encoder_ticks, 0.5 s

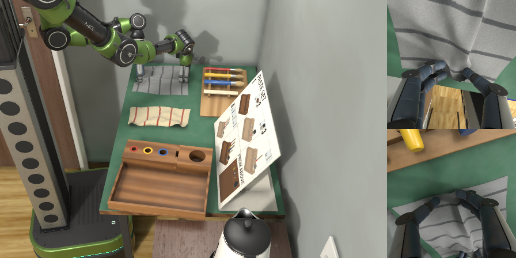R joints -38 33 45 25 -45 139, 554 189 18, 0 -1 -100, -40 -91 1, 35, tips 0 -31 146, 12 16 147, -12 26 147. L joints 17 -14 106 38 -104 75, 351 238 18, 1 1 -100, -6 -100 -1, 31, tips 0 30 145, 12 -20 147, -12 -16 147. Torso joints 719. Base. Camera 270 -1229 1017, 17 72 -67, 98 -20 3
1618,2423,2566,2334,1535,3630,35,0,-31,146,12,16,147,-12,26,147,2244,1884,3259,2479,860,2896,31,0,30,145,12,-20,147,-12,-16,147,719,0,0,2048

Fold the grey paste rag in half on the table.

1618,2425,2557,2333,1540,3630,4,0,-9,139,12,-1,140,-12,10,141,2242,1883,3254,2475,866,2895,0,0,5,136,12,-1,139,-12,5,138,718,0,0,2048
